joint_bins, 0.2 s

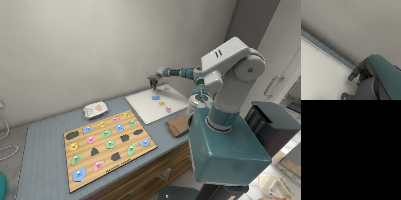R joints 86 107 -101 76 72 -44 37, 305 -758 75, -2 0 -100, 55 -83 -1, 16, tips 15 25 125, 15 69 126, 6 43 74, -10 40 66, -22 39 59. Torso joints 649. Base. Camera 246 315 735, 6 -80 -60, -100 -9 2

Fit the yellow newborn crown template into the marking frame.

133 124 117 90 175 141 65 43 128 128 128 128 128 128 128 128 128 128 128 128 128 128 128 128 128 128 128
